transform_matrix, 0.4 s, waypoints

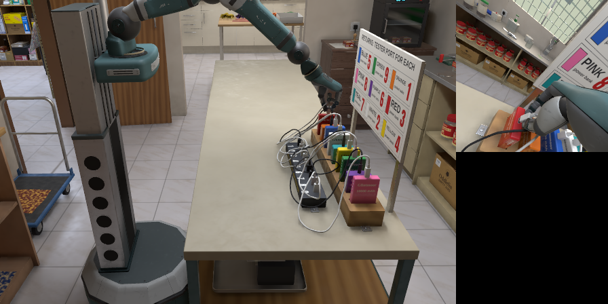R 787 -129 154, 7 8 -99, 95 -31 4, 1, tips 13 34 124, 18 55 126, 7 45 63. Base. Camera 371 -1413 639, 3 89 -45, 100 -4 -1
matrix: 0.310 0.948 0.069 0.787 0.946 -0.315 0.076 -0.129 0.094 0.042 -0.995 0.154; gripper: 0.001; thumb: 0.013 0.034 0.124; index: 0.018 0.055 0.126; middle: 0.007 0.045 0.063
base: 0.000 0.000 0.000

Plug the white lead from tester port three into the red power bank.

matrix: 0.312 0.948 0.067 0.787 0.946 -0.317 0.073 -0.131 0.091 0.041 -0.995 0.153; gripper: 0.000; thumb: 0.017 0.049 0.120; index: 0.018 0.041 0.121
